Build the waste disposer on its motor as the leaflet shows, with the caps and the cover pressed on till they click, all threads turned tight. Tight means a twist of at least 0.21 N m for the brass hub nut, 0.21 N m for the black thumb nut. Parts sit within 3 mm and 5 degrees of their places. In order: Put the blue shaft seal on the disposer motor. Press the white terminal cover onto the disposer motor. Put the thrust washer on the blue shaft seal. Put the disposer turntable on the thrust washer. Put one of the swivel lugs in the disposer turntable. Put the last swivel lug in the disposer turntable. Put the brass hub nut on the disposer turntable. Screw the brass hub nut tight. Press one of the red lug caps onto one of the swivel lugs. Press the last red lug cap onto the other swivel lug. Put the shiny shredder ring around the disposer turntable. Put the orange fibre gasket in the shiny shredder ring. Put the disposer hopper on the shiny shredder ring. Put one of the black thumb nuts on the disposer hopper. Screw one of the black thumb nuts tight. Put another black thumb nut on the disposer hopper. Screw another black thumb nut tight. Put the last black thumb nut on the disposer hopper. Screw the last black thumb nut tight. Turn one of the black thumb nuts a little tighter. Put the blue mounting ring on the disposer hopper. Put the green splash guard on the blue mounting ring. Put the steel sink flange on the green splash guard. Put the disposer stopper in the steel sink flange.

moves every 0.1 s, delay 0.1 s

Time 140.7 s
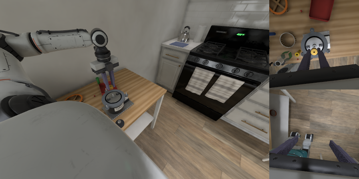C542 R582552237500600500571500429128e609496167 L468588355500600500571500570027e401520320 E545542

L501523500
L500513500
hold
hold
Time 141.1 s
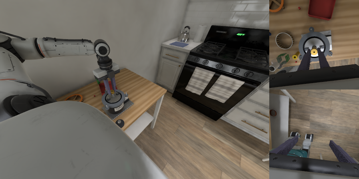C542 R582552237500600500571500429128e609496167 L468596354500600500571500570027e402520320 E545542

L500500500
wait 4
L500500500
L500502500
L500503500
L500504500
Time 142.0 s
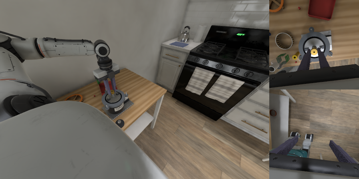C542 R582552237500600500571500429128e609496167 L468597355500600500571500570027e402520320 E545542

L500505500
L500506500
L500506500
L500506499
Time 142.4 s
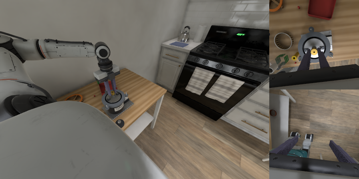C542 R582552237500600500571500429128e609496167 L468599355500600500571500570027e402521321 E545542

L500504500
L499502499
hold
hold
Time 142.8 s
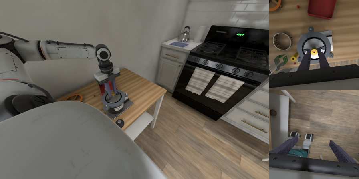C542 R582552237500600500571500429128e608496167 L468601355500600501571499570027e402521321 E545542

L499501499500501500510
L499501499500501500508
hold
hold
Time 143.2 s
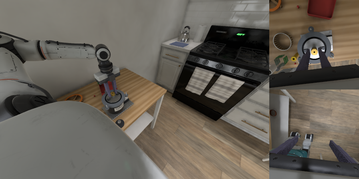C542 R582552237500600500571500429128e608496167 L468601354500600500572500570037e402521321 E545542

L501500501
L502500500
L502500500500491500500
L501500500499475500500
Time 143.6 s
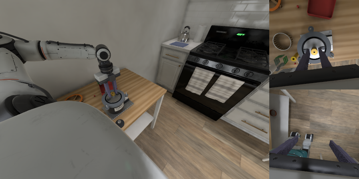C542 R582552237500600500571500429128e609496167 L468601354500600501570499571035e402521321 E545542

L500500500499465500500
L500500500500462500500
L500499500500461500500
L500499500500461500500
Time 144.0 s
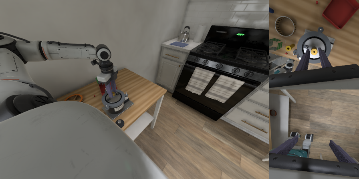C542 R582552237500600500571500429128e609496167 L469601354500600500525500597035e402522322 E545542

L500500500500470500500
L500501500500486500500
hold
hold
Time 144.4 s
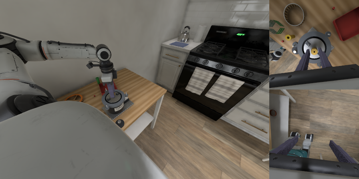C542 R582552237500600500571500429128e609496167 L469601354500600500490500600035e402521322 E545542

L500500500500500500465
hold
hold
hold
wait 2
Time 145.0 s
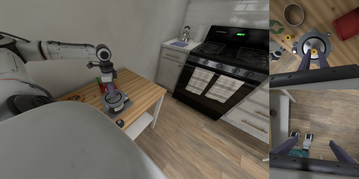C542 R582552237500600500571500429128e609496167 L469601355500600500490500600026e402521321 E545542

L500500499500504500500
L500500499500523500500
L500500499500543500500
L500500500500552500500
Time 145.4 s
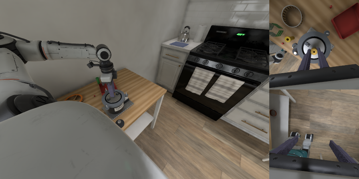C542 R582552237500600500571500429128e609496167 L469601354500600500505500600025e402521321 E545542

L500500500500553500500
L500500500500553500500
L500499500500553500500
L500499500500553500500
